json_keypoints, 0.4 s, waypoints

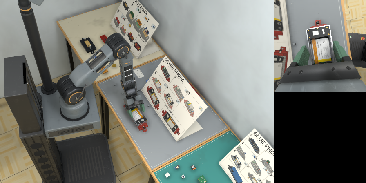R 412 0 59, 17 -59 -79, -96 -27 -1, 73. Base. Camera 83 -931 1560, 20 57 -80, 97 -25 6
{"arm": {"points": [390.9, 70.7, 154.1, 456.3, 12.6, 59.9, 367.2, -12.7, 59.1]}, "base": [0.0, 0.0, 0.000]}

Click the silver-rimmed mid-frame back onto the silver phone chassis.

{"arm": {"points": [392.8, 71.8, 150.6, 450.5, 11.3, 55.7, 373.5, -9.8, 56.0]}}
